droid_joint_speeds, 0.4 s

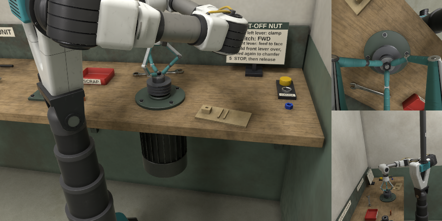R joints 74 8 -82 95 -107 96 122, 401 128 81, 1 0 -100, -78 62 -1, 24, tips 0 -19 167, 16 9 167, -15 9 167. Torso joints 413. Base. Camera -168 -813 598, 46 73 -51, 83 -56 -6

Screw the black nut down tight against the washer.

[0.13, 0.02, -0.15, 0.00, 0.13, -0.16, -2.07, 0.85, 0.000, -0.002, 0.000, 0.003, 0.003, 0.001, 0.000, 0.000, 0.000, 0.000, 0.000, 0.000, 0.000]
